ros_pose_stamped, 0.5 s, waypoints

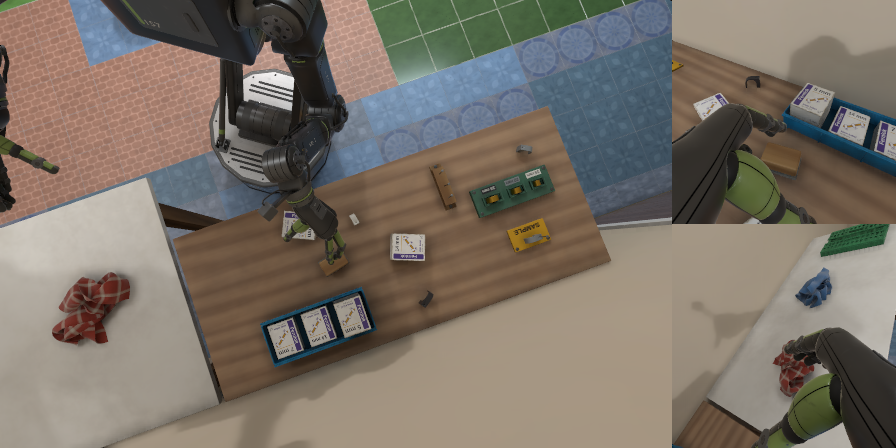R 470 -138 326, 52 69 -50, 74 -66 -13, 96, tips 15 -12 123, 21 106 124, 4 106 125, -13 107 122, -28 104 102. L 440 362 125, 59 -8 -80, -13 -99 0, 96, tips 15 11 123, 23 -101 126, 6 -105 125, -10 -41 66, -22 -40 59. Base. Camera 430 421 974, -7 -2 -100, -27 96 0
right_pose: {position: {x: 0.4704, y: -0.1384, z: 0.3263}, orientation: {x: -0.802, y: -0.325, z: -0.429, w: 0.258}}
right_gripper: {position: 0.0960}
right_thumb: {thumb_x: 0.0149, thumb_y: -0.0120, thumb_z: 0.1231}
right_index: {index_x: 0.0211, index_y: 0.1057, index_z: 0.1242}
right_middle: {middle_x: 0.0039, middle_y: 0.1063, middle_z: 0.1253}
right_ring: {ring_x: -0.0125, ring_y: 0.1067, ring_z: 0.1216}
right_little: {little_x: -0.0282, little_y: 0.1044, little_z: 0.1022}
left_pose: {position: {x: 0.4395, y: 0.3616, z: 0.1248}, orientation: {x: 0.947, y: -0.062, z: 0.315, w: 0.023}}
left_gripper: {position: 0.0960}
left_thumb: {thumb_x: 0.0149, thumb_y: 0.0109, thumb_z: 0.1231}
left_index: {index_x: 0.0233, index_y: -0.1009, index_z: 0.1258}
left_middle: {middle_x: 0.0060, middle_y: -0.1051, middle_z: 0.1252}
left_ring: {ring_x: -0.0098, ring_y: -0.0407, ring_z: 0.0656}
left_little: {little_x: -0.0215, little_y: -0.0395, little_z: 0.0593}
base: {forward: 0.0000, left: 0.0000, turn_left: 0.000}

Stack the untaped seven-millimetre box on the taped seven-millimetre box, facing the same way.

left_pose: {position: {x: 0.3921, y: 0.3088, z: 0.0928}, orientation: {x: 0.948, y: 0.083, z: 0.306, w: -0.025}}
left_thumb: {thumb_x: 0.0155, thumb_y: 0.0128, thumb_z: 0.1233}
left_index: {index_x: 0.0235, index_y: -0.1058, index_z: 0.1245}
left_middle: {middle_x: 0.0060, middle_y: -0.1050, middle_z: 0.1252}
left_little: {little_x: -0.0209, little_y: -0.0396, little_z: 0.0587}
base: {forward: 0.0000, left: -0.0003, turn_left: 0.000}
